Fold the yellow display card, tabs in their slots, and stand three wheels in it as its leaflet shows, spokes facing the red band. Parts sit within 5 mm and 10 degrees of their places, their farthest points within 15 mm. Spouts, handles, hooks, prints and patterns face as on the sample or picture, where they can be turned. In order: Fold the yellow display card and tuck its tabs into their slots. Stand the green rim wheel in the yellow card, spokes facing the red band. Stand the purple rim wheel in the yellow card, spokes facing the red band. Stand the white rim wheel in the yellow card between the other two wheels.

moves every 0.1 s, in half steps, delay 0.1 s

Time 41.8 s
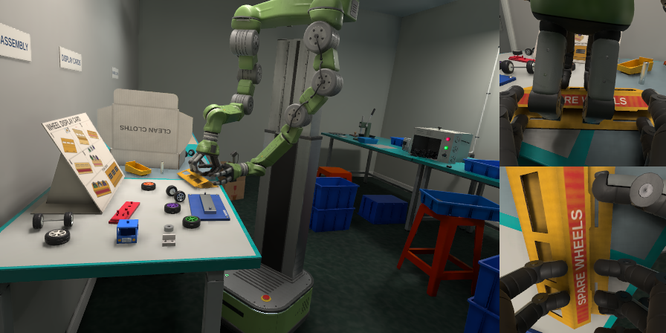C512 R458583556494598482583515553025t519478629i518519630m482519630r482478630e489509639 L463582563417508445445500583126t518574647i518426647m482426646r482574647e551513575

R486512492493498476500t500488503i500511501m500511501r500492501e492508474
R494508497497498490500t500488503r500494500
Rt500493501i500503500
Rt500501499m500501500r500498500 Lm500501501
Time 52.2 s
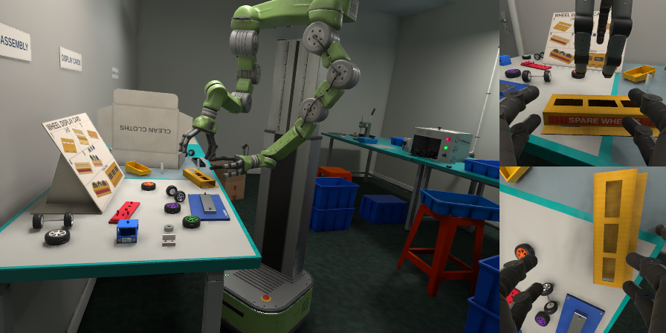C512 R451558549478596480580529552096t519442647i518555647m482554647r482445647e487507635 L475571558417510445445500584097t518558647i518445647m482444647r482554647e565506567

Rt500507500i500489500m500489500r500511500 L567448423t500493500i500511500m500511500r500488500
Rt500508500i500489500m500489500r500511500 L557458431t500492500i500511500m500511500r500488500e586466481
Rt500509500i500490500m500490500r500510500 L545468445t500492500i500511500m500512500r500495500
Rt500509500i500495500m500495500r500505500 L537474456t500491500i500505500m500505500r500495500
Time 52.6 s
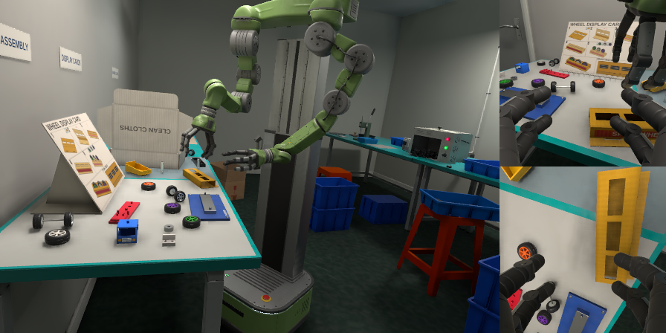C512 R451557548478596481580529552074t519451647i518541647m482541647r482459647e487507634 L488561543417510445445500584075t518549647i518458647m482457647r482540647e584497559

Rt500509500i500496500m500497500r500504500 L529480465t500491500i500504500m500505500
Rt500508500 L518486479t500491500r500497500
Rt500505499i500487498m500487498r500513498 L508494491t500498499i500508499m500508499r500493499
R498500501t500501500i500499500m500499500r500501500 Lt500489498i500521496m500521496r500479496
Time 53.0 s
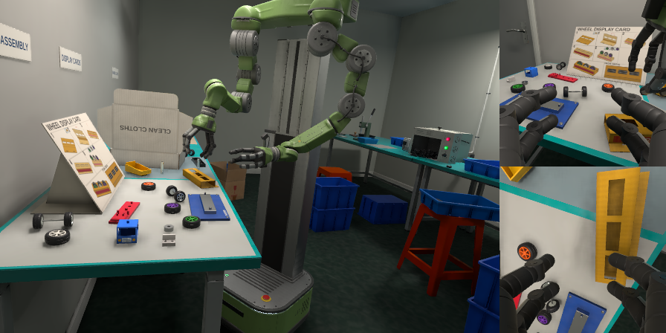C512 R451557549478595481580529552058t519462647i518536647m482536647r482464647e487507634 L493557537417509445445500583059t518538647i518463647m482464647r482537647e599498562

Rt500501500 Lt500498500i500499500m500499500r500501500
Lr500507501
hold
hold
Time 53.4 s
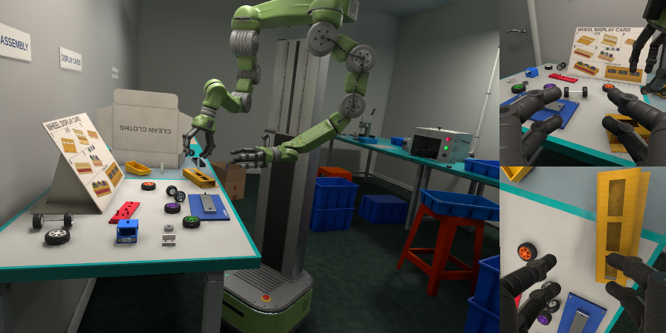C512 R451557549478596481580529552055t519464647i518535647m482535647r482465647e487507634 L493557536417509445445500583053t518535647i518467647m482467647r482533646e600498563

B500501497
B502505487
B506512471
B509518455
